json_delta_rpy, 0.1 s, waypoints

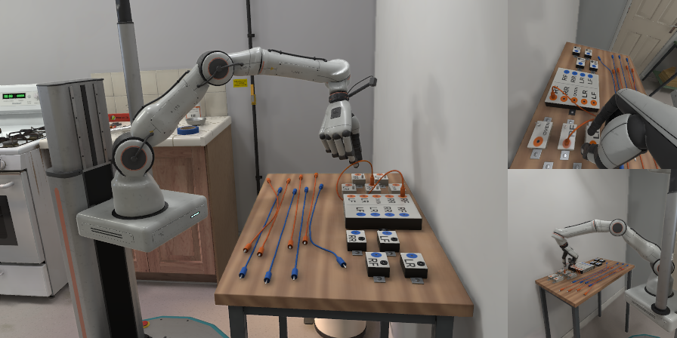R 611 428 972, 27 22 -94, 2 -97 -22, 6, tips 21 47 176, 22 87 178, 9 62 105, -14 57 94, -30 56 84. Base. Camera 1008 -888 1347, -49 83 -28, 87 50 -6

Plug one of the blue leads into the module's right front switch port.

{"arm": {"position": {"x": -4.2, "y": -0.6, "z": 8.6}, "rotation": {"roll": 1.5, "pitch": 4.2, "yaw": -2.9}, "thumb": {"thumb_x": -0.3, "thumb_y": -0.5, "thumb_z": 0.4}, "index": {"index_x": -0.7, "index_y": 0.3, "index_z": 0.2}, "middle": {"middle_x": -0.1, "middle_y": 0.0, "middle_z": -0.1}, "ring": {"ring_x": -0.1, "ring_y": 0.9, "ring_z": -0.8}, "little": {"little_x": -0.1, "little_y": -0.9, "little_z": 0.4}}, "base": {"forward": 0.3, "left": -0.3, "turn_left": 0.0}}
